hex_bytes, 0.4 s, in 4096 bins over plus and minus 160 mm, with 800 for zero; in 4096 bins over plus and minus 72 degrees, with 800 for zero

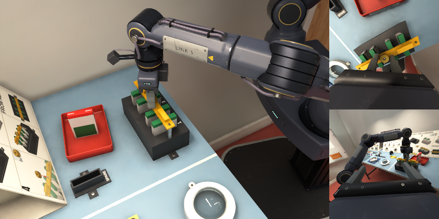R 243 418 875, -36 15 -92, -92 13 38, 110. L -53 622 618, 0 100 0, 8 0 100, 34. Camera 1603, -2 73 68, 100 3 0

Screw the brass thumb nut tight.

8008008008008008000008017FD7FE8027FB30FB17
